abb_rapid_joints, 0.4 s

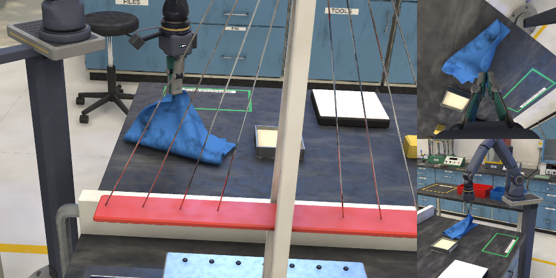R joints 8 29 21 115 -16 38 -54, 481 62 953, 0 0 -100, -98 21 0, 4. Camera 1433 -733 1467, -64 61 -46, 68 74 3
MoveAbsJ [7.6,29.5,21.0,115.2,-16.5,38.3,-53.7], vmax, fine, tool0;
g_MoveTo 4.1;

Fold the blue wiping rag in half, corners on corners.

MoveAbsJ [7.6,29.4,21.2,115.4,-16.6,38.2,-54.0], vmax, fine, tool0;
g_MoveTo 0.0;
